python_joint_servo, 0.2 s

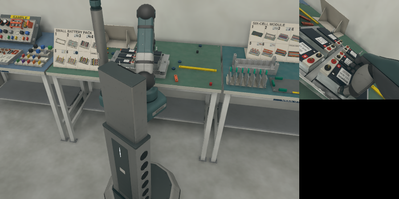R joints -39 29 117 -4 9, 471 356 968, -5 9 -99, 86 52 0, 49, tips 16 13 125, 21 77 126, 4 77 126. Torso joints 683. Base. Camera -758 -795 1947, 57 53 -63, 67 -74 -1
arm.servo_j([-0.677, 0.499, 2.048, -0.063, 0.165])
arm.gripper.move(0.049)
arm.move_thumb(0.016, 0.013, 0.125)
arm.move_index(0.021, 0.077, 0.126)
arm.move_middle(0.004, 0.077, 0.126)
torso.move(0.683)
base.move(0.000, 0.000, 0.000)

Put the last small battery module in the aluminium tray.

arm.servo_j([-0.676, 0.510, 2.052, -0.078, 0.165])
arm.gripper.move(0.034)
arm.move_thumb(0.017, 0.031, 0.122)
arm.move_index(0.021, 0.065, 0.124)
arm.move_middle(0.005, 0.070, 0.124)
